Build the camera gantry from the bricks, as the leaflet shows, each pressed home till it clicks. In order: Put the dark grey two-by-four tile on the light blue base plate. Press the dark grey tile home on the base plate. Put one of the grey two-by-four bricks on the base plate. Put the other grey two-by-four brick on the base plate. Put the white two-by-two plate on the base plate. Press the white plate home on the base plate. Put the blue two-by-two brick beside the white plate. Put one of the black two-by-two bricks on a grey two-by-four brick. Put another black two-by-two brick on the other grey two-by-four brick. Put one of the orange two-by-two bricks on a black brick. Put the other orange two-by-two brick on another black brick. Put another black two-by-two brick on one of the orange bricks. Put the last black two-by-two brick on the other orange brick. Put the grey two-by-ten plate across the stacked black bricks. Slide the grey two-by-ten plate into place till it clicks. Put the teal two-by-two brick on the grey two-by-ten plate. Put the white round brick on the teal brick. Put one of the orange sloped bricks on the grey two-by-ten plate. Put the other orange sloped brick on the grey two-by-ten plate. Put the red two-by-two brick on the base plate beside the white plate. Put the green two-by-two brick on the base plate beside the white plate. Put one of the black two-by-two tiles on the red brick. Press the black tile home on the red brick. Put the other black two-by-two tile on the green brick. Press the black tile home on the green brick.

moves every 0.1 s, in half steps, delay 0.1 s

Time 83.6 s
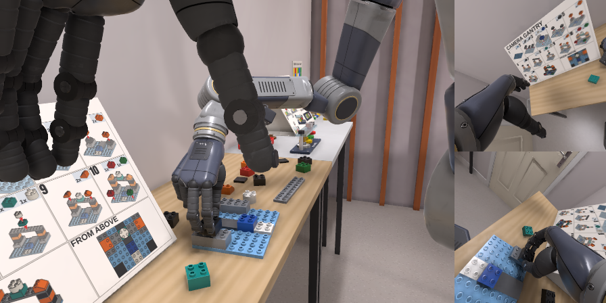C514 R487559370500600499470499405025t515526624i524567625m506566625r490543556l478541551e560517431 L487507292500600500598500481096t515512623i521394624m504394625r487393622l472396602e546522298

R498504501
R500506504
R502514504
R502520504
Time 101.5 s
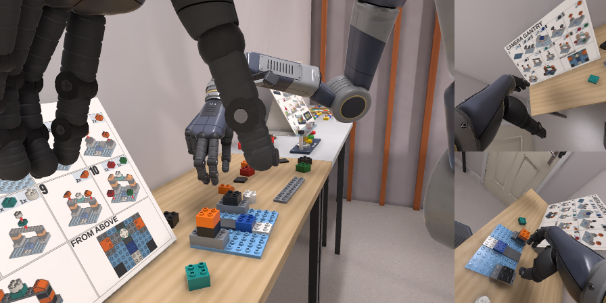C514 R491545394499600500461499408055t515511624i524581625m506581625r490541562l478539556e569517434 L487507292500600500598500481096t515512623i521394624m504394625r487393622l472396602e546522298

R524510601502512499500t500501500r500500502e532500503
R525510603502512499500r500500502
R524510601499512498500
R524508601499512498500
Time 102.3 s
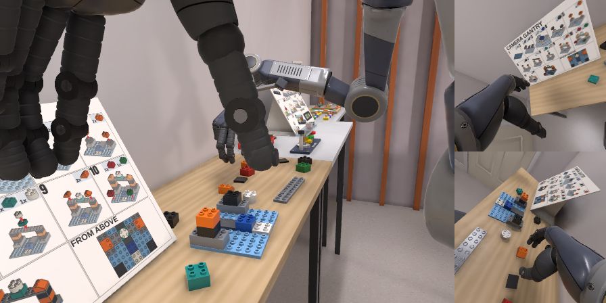C514 R501549439500600500444500417054t515512624i524581625m506581625r490541565l479539559e581517436 L487507292500600500598500481096t515512623i521394624m504394625r487393622l472396602e547522298

R524508601502512499500
R524510601502512499500
R524512597500512500500
R523516589501512502500
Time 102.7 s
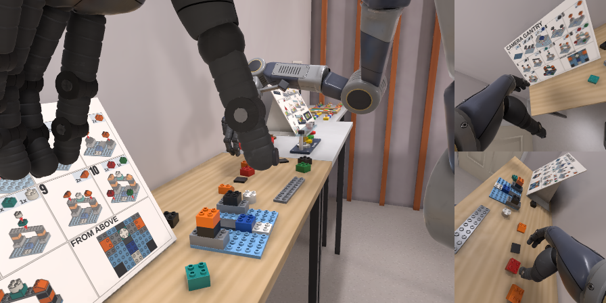C514 R506551461500600500436500423054t515512624i524581625m506581625r490541566l479539560e582513444 L487507292500600500598500481096t515512623i521394624m504394625r487393622l472396602e546522298

R519522577503510501500
R513526549502506499500
R506526524
R503518507502502499500
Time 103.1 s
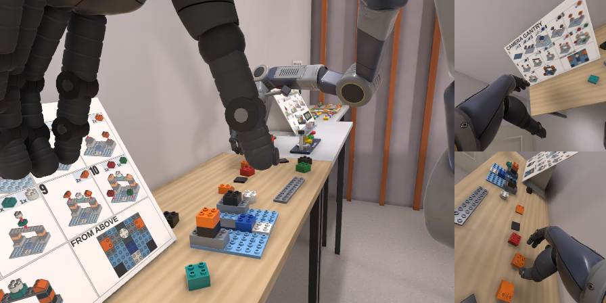C514 R509556478500600499431499428054t515512624i524581625m506581625r490541566l479539560e582509450 L487507292500600500598500481096t515512623i521394624m504394625r487393622l472396602e546522298

hold
R501502497
R501500497
hold
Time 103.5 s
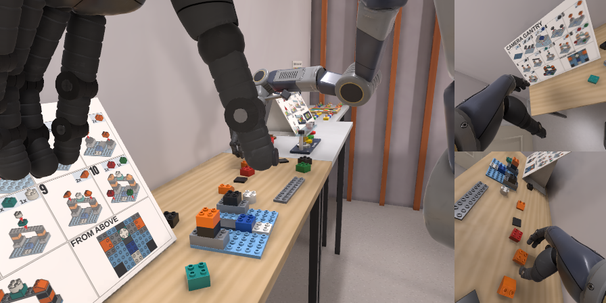C514 R510559479500600500430500428054t515512624i524581625m506581625r490541566l479539560e581509450 L487507292500600500598500481096t515512623i521394624m504394625r487393622l472396602e546522298

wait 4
R501498497
hold
hold
R500514496t500504500i500496500m500496500
R499530494t500505500i500495500m500495500
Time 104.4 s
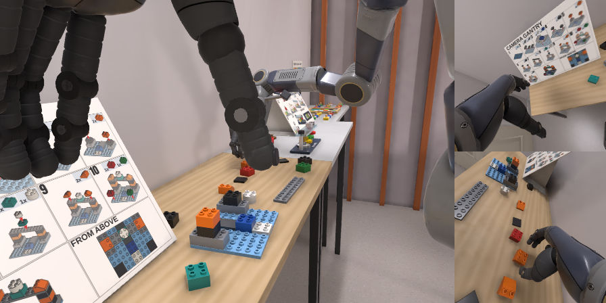C514 R509560479500600500430500428053t515512624i524581625m506581625r490541566l479539560e581510450 L487507292500600500598500481096t515512623i521394624m504394625r487393622l472396602e546522298

R500534496t500505500i500495500m500495500e499500498
R502530499t500504500i500495500m501495500e501500502
R503518501501502502500t500504500i500495500m501495500
Rt500504500i500495500m500495500
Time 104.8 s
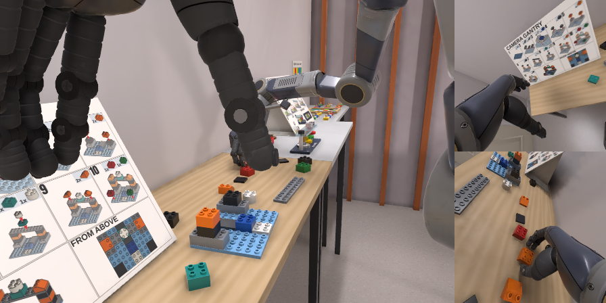C514 R509566478500600500430500428042t515518624i524575625m506574625r490541566l479539560e581510449 L487507292500600500598500481096t515512623i521394624m504394625r487393622l472396602e546522298

Rt500504500i500495500m500495500
Rt500504500i500495500m500495500
Rt500504500i500495500m500495500
Rt500504500i500495500m500495500
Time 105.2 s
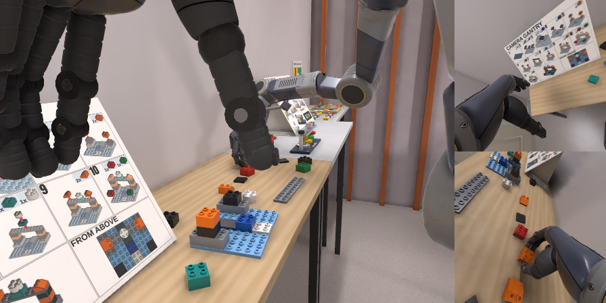C514 R509567478500600500430500429031t515522624i524568625m507568625r490541566l479539560e581510449 L487507292500600500598500481096t515512623i521394624m504394625r487393622l472396602e546522298

Rt500499500i500495500m500495500
R501494497t501512498i499495499m500495498r500500499l500501499
R501476497t502527492i498490496m499490495r500500497l501500497
R501454493500498500500t504538486i498486495m499486493l501500497
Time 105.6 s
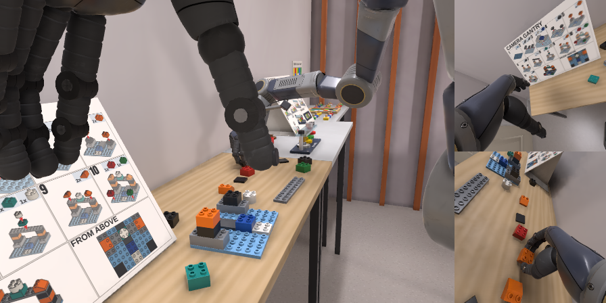C514 R509566478500600500430500429027t515523625i524565626m507565625r490541565l479539559e581510449 L487507292500600500598500481096t515512623i521394624m504394625r487393622l472396602e546522298

R498442466500494500500t503535486i498485494m499485493r500500497l501500497
R492444433498490501500t503535487i498482494m499483493r500500497l501500497
R487460409498486501500t503534487
R483474400499484498500r500500497l500500498e501516469
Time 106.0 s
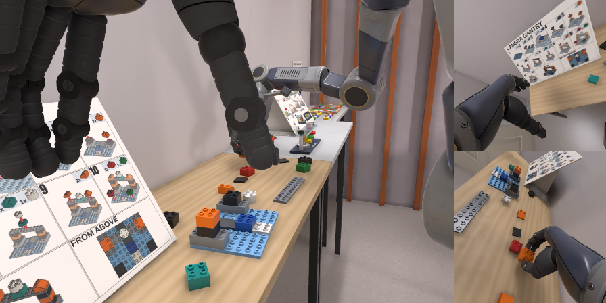C514 R507554466499600500435499424025t515525624i523566625m506565625r490541561l480539555e583513444 L487507292500600500598500481096t515512623i521394624m504394625r487393622l472396602e546522298

R483482396499482498500e499514470
R483486396500482500500r500501497l500501498e496516467
R483488396500484500500e494516468
R485488395498484501500
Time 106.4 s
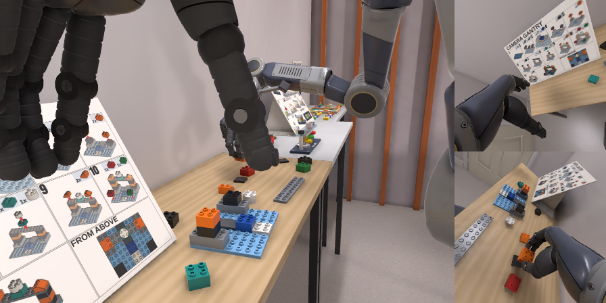C514 R503550443500600500446500416025t515525624i523566625m506565625r490541558l479540553e582516437 L487507292500600500598500481096t515512623i521394624m504394625r487393622l472396602e547522298

R485488395498482501500r499501498l500501499
R483490396500482500500
R483490396500484500500
R484492397500484500500r500501499l500501499
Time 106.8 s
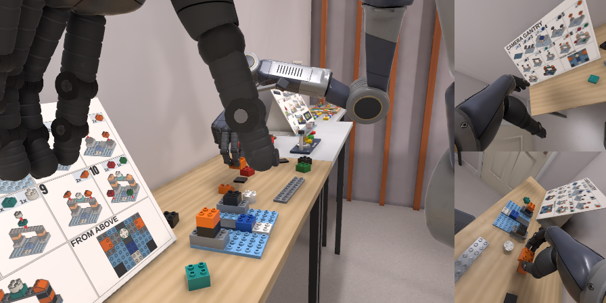C514 R500548422500600500456500410025t515525624i523566625m506565625r490542556l479541552e580518433 L487507292500600500598500481096t515512623i521394624m504394625r487393622l472396602e547522298

R487498403498484501500e480500500
R488506415498486501500
R492516444498490501500
R496522471
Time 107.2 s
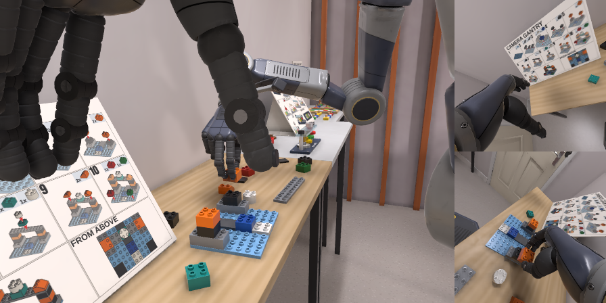C514 R497549402500600500466500406025t515525624i523566625m506565625r490543556l478542551e576519432 L487507292500600500598500481096t515512623i521394624m504394625r487393622l472396602e547522298

R500516489
R504508498
R503502501501500502500
hold
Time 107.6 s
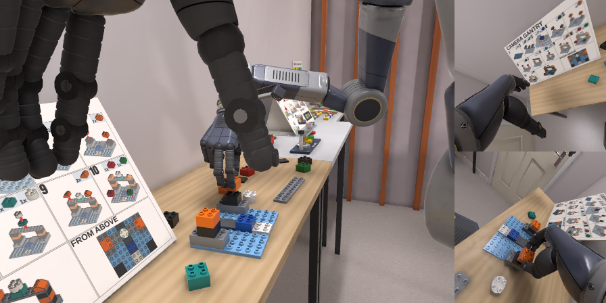C514 R497552400500600499467499406025t515525624i523566625m506565625r490543556l478542551e575519430 L487507292500600500598500481096t515512623i521394624m504394625r487393622l472396602e547522298

hold
R503500501
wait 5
R501500502
hold
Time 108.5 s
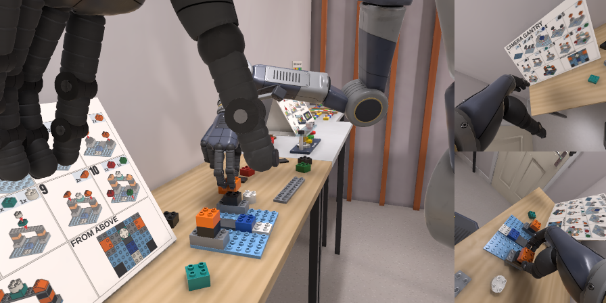C514 R496552400499600500467500405025t515525624i523566625m506565625r490543556l478542551e576519430 L487507292500600500598500481096t515512623i521394624m504394625r487393622l472396602e547522298

hold
hold
R503506501
R504510498
R503510497
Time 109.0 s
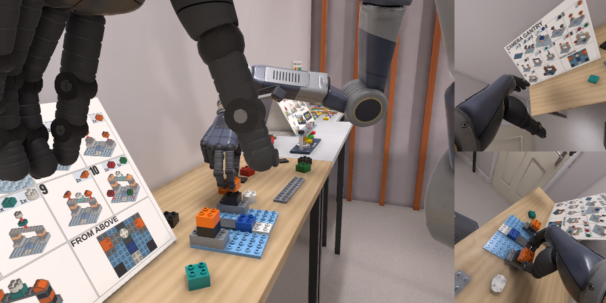C514 R496553400499600500467500405025t515525624i523566625m506565625r490543556l478542551e576519430 L487507292500600500598500481096t515512623i521394624m504394625r487393622l472396602e547522298

R501508497
R504506498
R509502500
R506502504
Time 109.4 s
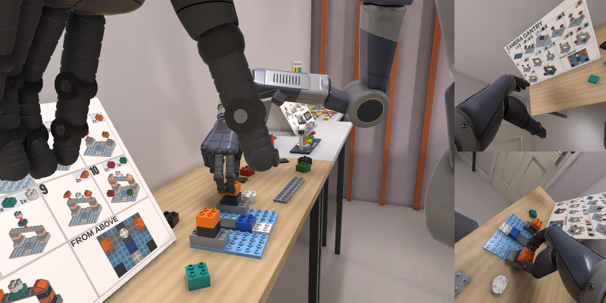C514 R496555400499600500467500406025t515525624i523565625m506565625r490543556l478542551e576520429 L487507292500600500598500481096t515512623i521394624m504394625r487393622l472396602e547522298

R501502506
R495502504
R494502501
R498502495
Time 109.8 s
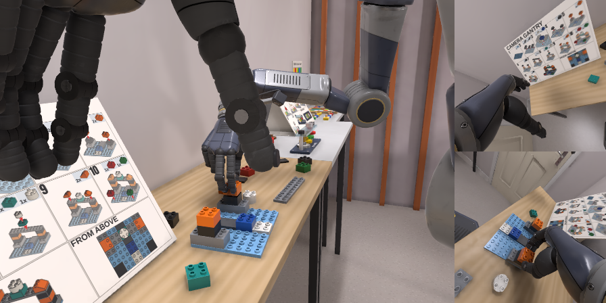C514 R497555401499600500467500405025t515525624i523565625m506565625r490543556l478542551e576519429 L487507292500600500598500481096t515512623i521394624m504394625r487393622l472396602e547522298

R501502493
R505502496
R507506501
R505514502
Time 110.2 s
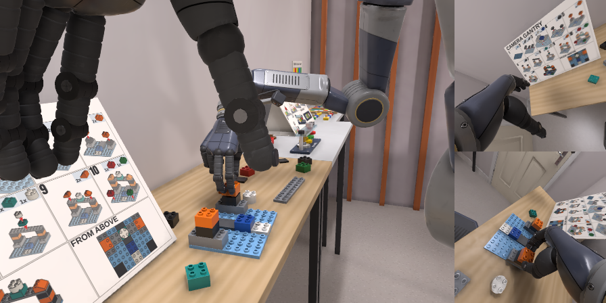C514 R496555400499600500467500406025t514525624i523565625m506565625r490543556l478542551e576519429 L487507292500600500598500481096t515512623i521394624m504394625r487393622l472396602e547522298

R503520503
R503518503
hold
hold
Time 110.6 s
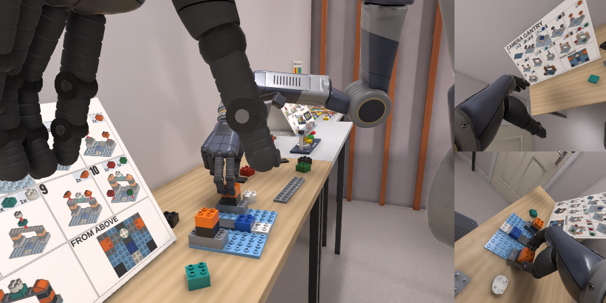C514 R496556400498600500467499406025t514525624i523565625m506566625r490543556l478542551e577520428 L487507292500600500598500481096t515512623i521394624m504394625r487393622l472396602e547522298

R503506501t503527491i499487496m500487495
R503498501t501509498i500495499m500495499
R503498503t500499500i500501500m500501500
R505494502t500498500i499502500m500502500
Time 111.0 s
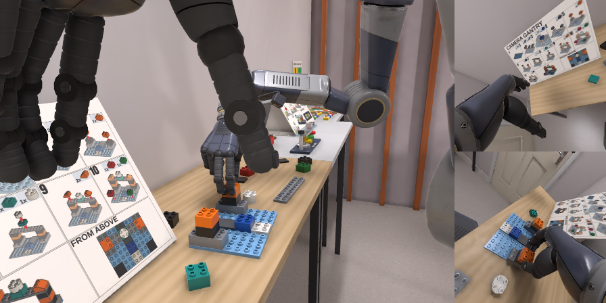C514 R496556400499600500467500405026t514525624i524566625m506566625r490543556l478542551e576520429 L487507292500600500598500481096t515512623i521394624m504394625r487393622l472396602e547522298

R504476500t500498500i499503500m500503500
R506456504t500497500i500504500m500504500
R521450528500506500500t500490500i500512500m500511500r500500503l500499504e510498507
R540456554500514500500t500489500i501512500m500512500r500499503l500499503e531504486
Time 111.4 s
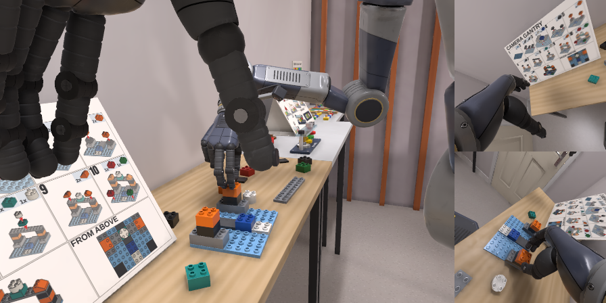C514 R497551401499600500467500405033t514522624i523569625m506569626r490543556l478542551e576519430 L487507292500600500598500481096t515512623i521394624m504394625r487393622l472396602e546522298

R555474572500518500500t501492500r500498507l501498506
R562494579500520500500t501497500r500499503l500499503
R563506581499520498500r500500502l500500503
R563508581501520497500i500501500r500500502l500500502
